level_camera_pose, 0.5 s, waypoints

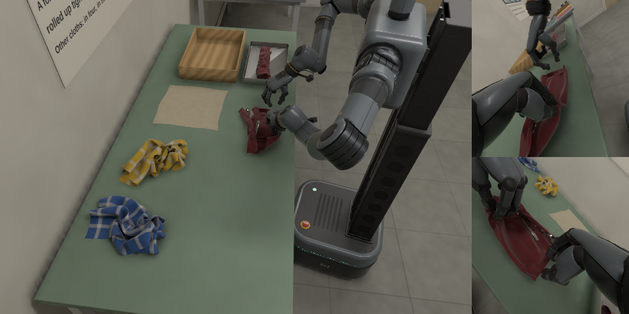R 168 908 1154, -1 100 0, -98 -1 -20, 25, tips 17 26 124, 25 68 124, 6 68 125, -13 40 67. L 163 917 992, -5 99 13, 30 14 -94, 0, tips 17 -38 124, 24 -52 125, 6 -48 125, -14 -42 56. Base. Camera 963, 1 73 68, 100 -1 0
R542727539499600500402499480025t500500500i500500500m500500500r500500500 L541729498495599513530514406000t500500500i500500500m500500500r500500500 B500500500

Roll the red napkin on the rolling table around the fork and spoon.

R549731535499600500403499474026 Lt503475490i499513495m500512493r500501500
